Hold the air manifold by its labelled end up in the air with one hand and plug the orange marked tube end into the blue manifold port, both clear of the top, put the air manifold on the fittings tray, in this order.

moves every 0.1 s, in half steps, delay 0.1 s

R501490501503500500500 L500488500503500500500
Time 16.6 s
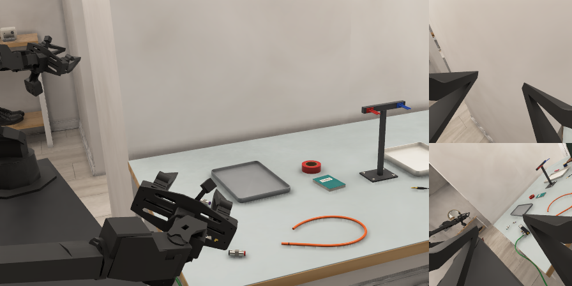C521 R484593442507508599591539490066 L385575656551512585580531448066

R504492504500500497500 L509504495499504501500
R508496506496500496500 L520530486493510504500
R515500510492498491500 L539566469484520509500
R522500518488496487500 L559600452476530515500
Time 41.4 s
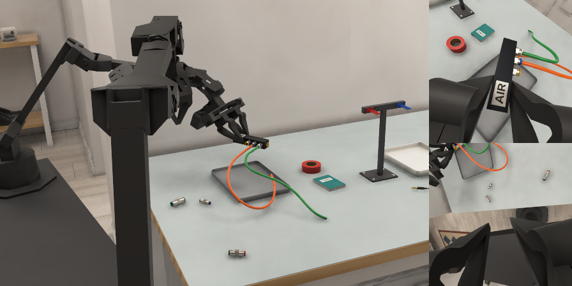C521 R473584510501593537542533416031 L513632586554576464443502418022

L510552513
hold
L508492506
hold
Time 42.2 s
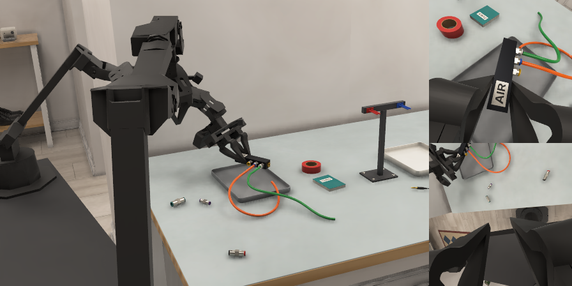C521 R473584510501593537542533416031 L513645587555575464443502418022

L498554510
L504532510
L508514509
hold
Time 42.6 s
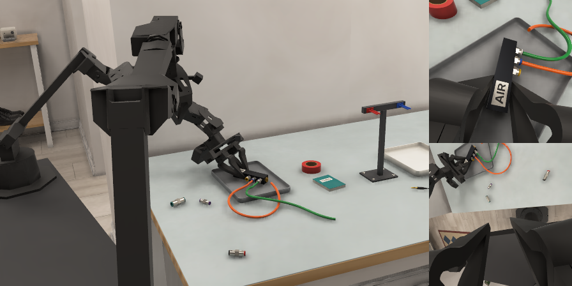C521 R473584510501593537542533416031 L512654587556575465445502417022

hold
hold
L505494509
L505496509502500496510
hold
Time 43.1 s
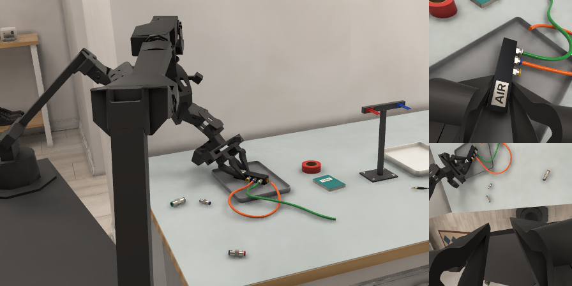C521 R473584510501593537542533416031 L513654587557574465445502417026

L503490506501500499513
L503462506500498497500
L500428503500500494504
L494390508
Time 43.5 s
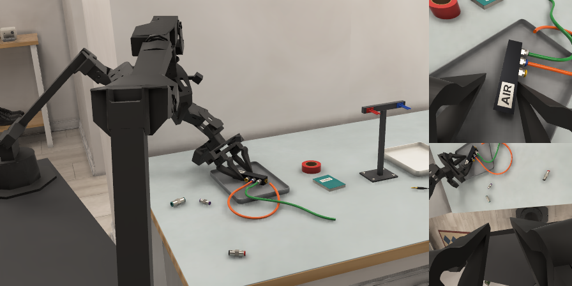C521 R473584510501593537542533416031 L513654588557574465446502416048

L490354515
L484328524
L478326529
L482342528502498490500
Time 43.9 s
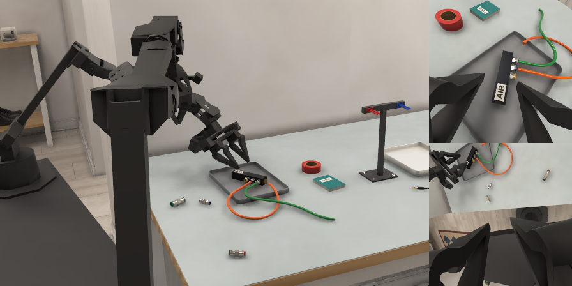C521 R473584510501593537542533416031 L510640588556574464445501417048

L489364524503498489500
L497398517
hold
L505438509
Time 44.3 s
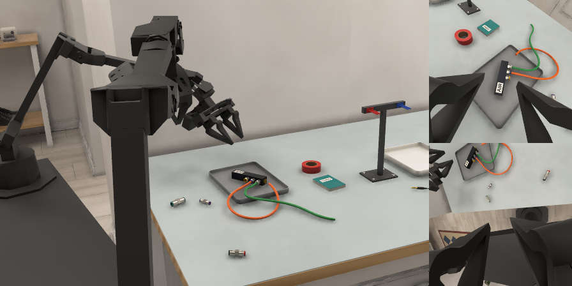C521 R473584510501593537542533416031 L507627591557574464445502417048

hold
hold
hold
hold
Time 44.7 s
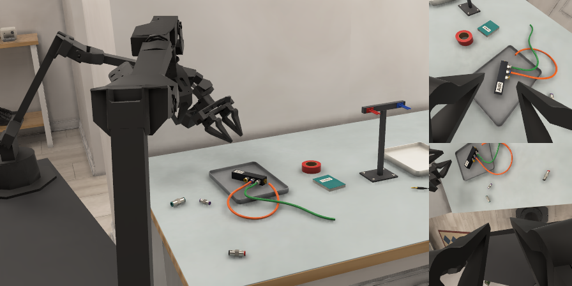C521 R473584510501593537542533416031 L507626591556574464445502417048

hold
hold
hold
hold
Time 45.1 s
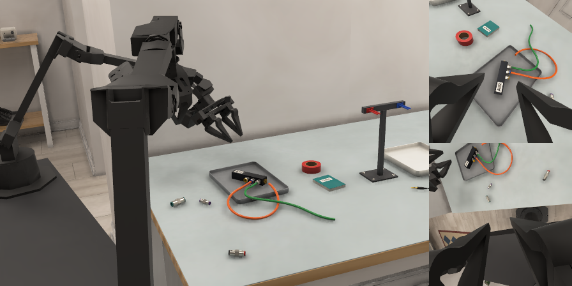C521 R473584510501593537542533416031 L507626591557574464445502417048

done
